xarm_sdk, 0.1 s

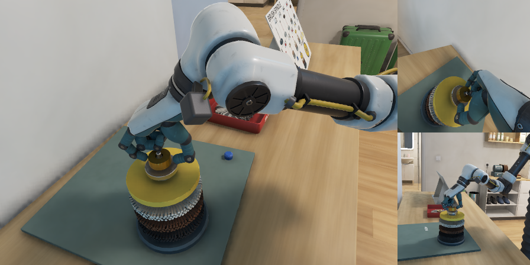R 519 -403 952, 0 -1 -100, 92 -39 0, 27, tips 16 18 107, 16 76 108, 6 43 74, -10 40 66, -21 39 59. Base. Camera 513 -91 1250, -15 -77 -62, -97 24 -6
arm.set_servo_cartesian([519.4, -403.2, 951.7, 180.0, 0.7, 67.0])
arm.set_gripper_position(238)
arm.move_thumb(16.3, 17.9, 106.9)
arm.move_index(16.2, 76.1, 107.9)
arm.move_middle(6.3, 43.5, 73.8)
arm.move_ring(-9.7, 40.3, 65.6)
arm.move_little(-21.3, 39.4, 59.2)
base.move(0.0, 0.0, 0.0)

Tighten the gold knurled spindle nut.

arm.set_servo_cartesian([520.8, -401.9, 951.6, 180.0, 0.0, 94.3])
arm.set_gripper_position(239)
arm.move_thumb(16.3, 18.0, 106.9)
arm.move_index(16.2, 76.4, 108.0)
arm.move_middle(6.3, 43.5, 73.9)
arm.move_ring(-9.8, 40.4, 65.6)
arm.move_little(-21.2, 39.5, 59.3)
base.move(0.1, 0.1, 0.0)
